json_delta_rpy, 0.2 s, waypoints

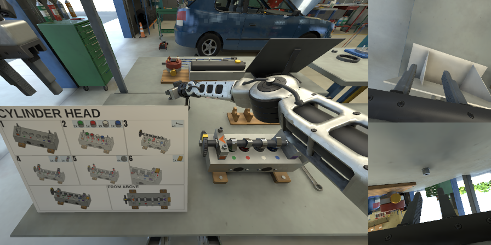R 701 76 56, 66 58 -47, -66 75 0, 30. L 370 330 275, 1 1 -100, 9 -100 0, 50. Base. Head 0 47. Camera 120 0 430, 68 0 -73, 0 -100 0

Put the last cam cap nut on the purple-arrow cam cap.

{"right": {"position": {"x": -0.6, "y": 1.7, "z": -17.9}, "rotation": {"roll": 0.0, "pitch": 0.1, "yaw": 0.0}}, "base": {"forward": -0.1, "left": 0.0, "turn_left": 0.0}}
